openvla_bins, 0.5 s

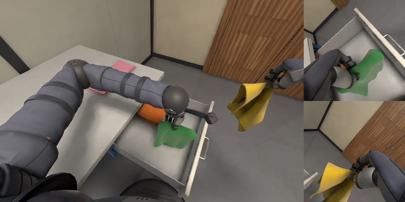R 388 -54 403, 8 35 93, 22 -92 33, 0, tips 16 45 122, 21 60 126, 4 60 125, -13 53 121, -28 55 109. L 95 108 506, -13 80 58, -45 48 -75, 4, tips 17 -42 122, 21 -62 126, 4 -60 125, -13 -55 122, -28 -56 109. Base. Head 12 50. Camera 1278, 0 -64 -77

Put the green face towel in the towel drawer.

128 128 128 128 128 128 0 128 128 128 128 128 128 128 128 128 128 128 128 128 128 128 129 145 151 99 117 137 0 128 128 128 128 128 128 128 128 128 128 128 128 128 128 128 128 128 128 128 128
